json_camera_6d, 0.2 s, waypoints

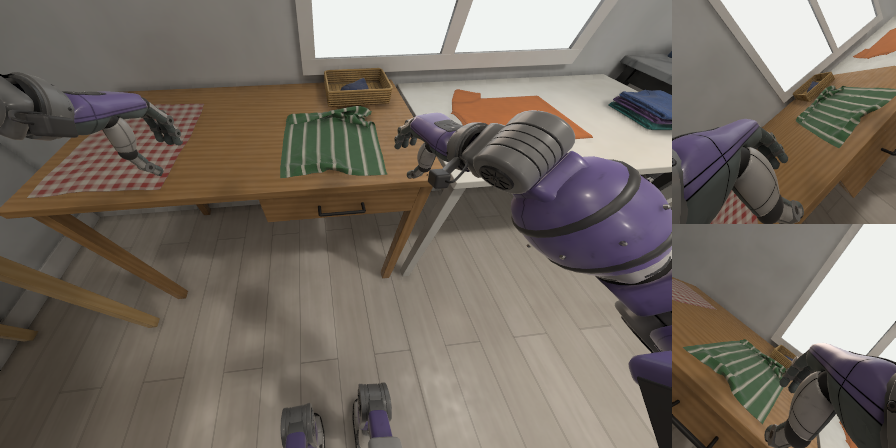R 145 -136 462, -12 21 97, -26 -95 17, 52, tips 15 13 124, 21 81 125, 4 80 125, -13 81 122. L -303 -125 396, 3 40 91, -14 91 -40, 52, tips 15 -13 124, 21 -81 125, 4 -80 125, -12 -81 121. Base. Head -6 54. Camera 1261, 0 -59 -81
{"right": {"position": [0.145, -0.136, 0.462], "rotation": [-0.959, 0.228, -0.169, -0.257, -0.951, 0.171], "gripper": 0.052, "thumb": [0.015, 0.013, 0.124], "index": [0.021, 0.081, 0.125], "middle": [0.004, 0.080, 0.125], "ring": [-0.013, 0.081, 0.122]}, "left": {"position": [-0.303, -0.125, 0.396], "rotation": [0.989, 0.120, -0.087, -0.145, 0.907, -0.396], "gripper": 0.052, "thumb": [0.015, -0.013, 0.124], "index": [0.021, -0.081, 0.125], "middle": [0.004, -0.080, 0.125], "ring": [-0.012, -0.081, 0.121]}, "base": [0.000, 0.000, 0.000], "head": [-0.105, 0.941]}

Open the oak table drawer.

{"right": {"position": [0.146, -0.136, 0.463], "rotation": [-0.959, 0.228, -0.169, -0.256, -0.951, 0.171], "gripper": 0.052, "thumb": [0.015, 0.014, 0.124], "index": [0.021, 0.080, 0.125], "middle": [0.004, 0.081, 0.125], "ring": [-0.013, 0.080, 0.121]}, "left": {"position": [-0.303, -0.126, 0.396], "rotation": [0.989, 0.120, -0.087, -0.145, 0.906, -0.397], "gripper": 0.052, "thumb": [0.015, -0.013, 0.124], "index": [0.021, -0.081, 0.126], "middle": [0.004, -0.080, 0.125], "ring": [-0.012, -0.081, 0.121]}, "base": [0.000, 0.000, 0.000], "head": [-0.106, 0.942]}
